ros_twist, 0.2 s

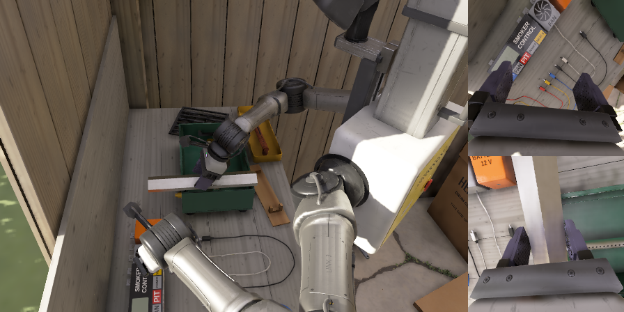R 425 195 146, 29 36 -89, 78 -63 0, 54. L 239 483 249, 40 -23 -89, -20 -97 16, 94. Base. Camera -161 768 965, 47 -58 -66, -74 -67 6

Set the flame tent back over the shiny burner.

right_twist: {linear: {x: 0.022, y: -0.038, z: 0.018}, angular: {x: 0.05, y: 0.00, z: 0.57}}
right_gripper: {position: 0.044}
left_twist: {linear: {x: 0.000, y: 0.000, z: 0.000}, angular: {x: 0.00, y: 0.00, z: 0.00}}
left_gripper: {position: 0.094}
cmd_vel: {linear: {x: 0.000, y: 0.000}, angular: {z: 0.00}}
